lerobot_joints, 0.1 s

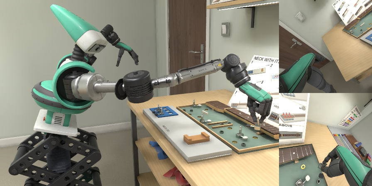R joints 113 52 -82 49 57 -76 50, 699 -550 101, 1 0 -100, 62 -78 0, 0, tips 15 36 124, 16 55 126, 6 44 66, -9 40 59, -21 40 53. L joints 111 75 -46 136 92 -104 58, 403 230 224, 0 0 -100, -100 0 0, 96, tips 15 12 123, 21 -106 124, 4 -106 125, -13 -107 122, -28 -104 102. Torso joints 115. Base. Camera 88 -1277 432, 24 94 -25, 97 -26 -5
{"right_j1.pos": 112.8, "right_j2.pos": 51.8, "right_j3.pos": -81.8, "right_j4.pos": 49.4, "right_j5.pos": 56.7, "right_j6.pos": -76.0, "right_j7.pos": 49.6, "right_grip.pos": 0, "right_thumb_x.pos": 14.9, "right_thumb_y.pos": 36.4, "right_thumb_z.pos": 124.3, "right_index_x.pos": 16.4, "right_index_y.pos": 54.7, "right_index_z.pos": 125.8, "right_middle_x.pos": 6.4, "right_middle_y.pos": 44.4, "right_middle_z.pos": 66.3, "right_ring_x.pos": -9.4, "right_ring_y.pos": 40.0, "right_ring_z.pos": 58.8, "right_little_x.pos": -21.3, "right_little_y.pos": 40.4, "right_little_z.pos": 53.2, "left_j1.pos": 111.2, "left_j2.pos": 75.4, "left_j3.pos": -45.8, "left_j4.pos": 136.1, "left_j5.pos": 92.4, "left_j6.pos": -103.8, "left_j7.pos": 57.8, "left_grip.pos": 100, "left_thumb_x.pos": 15.1, "left_thumb_y.pos": 12.0, "left_thumb_z.pos": 123.1, "left_index_x.pos": 21.1, "left_index_y.pos": -105.7, "left_index_z.pos": 124.2, "left_middle_x.pos": 4.0, "left_middle_y.pos": -106.2, "left_middle_z.pos": 125.3, "left_ring_x.pos": -12.5, "left_ring_y.pos": -106.9, "left_ring_z.pos": 121.5, "left_little_x.pos": -28.1, "left_little_y.pos": -104.4, "left_little_z.pos": 102.2, "t1.pos": 114.7, "forward.pos": 0.0, "left.pos": 0.0, "turn_left.pos": 0.0}

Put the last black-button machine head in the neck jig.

{"right_j1.pos": 113.6, "right_j2.pos": 57.5, "right_j3.pos": -81.6, "right_j4.pos": 65.2, "right_j5.pos": 57.2, "right_j6.pos": -81.9, "right_j7.pos": 52.7, "right_grip.pos": 0, "right_thumb_x.pos": 16.0, "right_thumb_y.pos": 44.8, "right_thumb_z.pos": 121.6, "right_index_x.pos": 18.1, "right_index_y.pos": 44.9, "right_index_z.pos": 122.6, "right_middle_x.pos": 6.4, "right_middle_y.pos": 44.4, "right_middle_z.pos": 63.8, "right_ring_x.pos": -9.9, "right_ring_y.pos": 40.4, "right_ring_z.pos": 57.6, "right_little_x.pos": -21.2, "right_little_y.pos": 41.2, "right_little_z.pos": 51.5, "left_j1.pos": 111.2, "left_j2.pos": 75.4, "left_j3.pos": -45.8, "left_j4.pos": 136.1, "left_j5.pos": 92.4, "left_j6.pos": -103.8, "left_j7.pos": 57.8, "left_grip.pos": 100, "left_thumb_x.pos": 15.1, "left_thumb_y.pos": 12.0, "left_thumb_z.pos": 123.1, "left_index_x.pos": 21.1, "left_index_y.pos": -105.7, "left_index_z.pos": 124.2, "left_middle_x.pos": 4.0, "left_middle_y.pos": -106.2, "left_middle_z.pos": 125.3, "left_ring_x.pos": -12.5, "left_ring_y.pos": -106.9, "left_ring_z.pos": 121.5, "left_little_x.pos": -28.1, "left_little_y.pos": -104.4, "left_little_z.pos": 102.2, "t1.pos": 114.6, "forward.pos": 0.0, "left.pos": 0.0, "turn_left.pos": 0.0}
